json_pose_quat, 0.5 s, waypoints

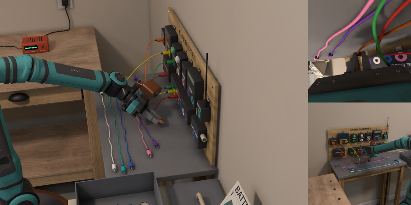R 626 185 38, 76 -30 -58, 37 93 0, 14. Camera 698 -1391 1088, -4 85 -52, 100 3 -3
{"arm": {"position": [0.626, 0.185, 0.038], "rotation": [0.452, 0.165, 0.872, -0.086], "gripper": 0.014}}

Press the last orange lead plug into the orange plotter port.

{"arm": {"position": [0.528, 0.200, 0.079], "rotation": [0.460, -0.048, 0.886, 0.027], "gripper": 0.001}}
